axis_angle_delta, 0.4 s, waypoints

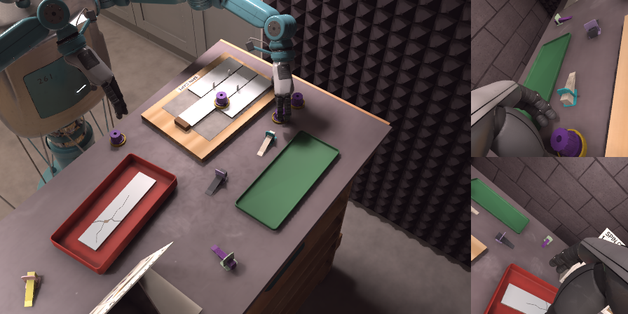R 508 -27 250, 0 0 -100, 100 0 0, 96, tips 15 -12 123, 21 106 124, 4 106 125. L 694 381 48, 1 -1 -100, -81 58 -1, 54, tips 15 -13 124, 24 -81 125, 7 -81 125. Base. Camera 1367 -391 1130, -46 41 -79, 69 72 -3

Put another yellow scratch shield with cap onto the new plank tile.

right position: 0.0 0.0 0.0
left position: 0.0 0.1 -3.6; rotation: 0.51 -0.85 -0.14 0.1; gripper: 5.4; thumb: 0.0 0.0 0.0; index: 0.0 0.0 0.0; middle: 0.0 0.0 0.0
base: 0.0 0.0 0.0
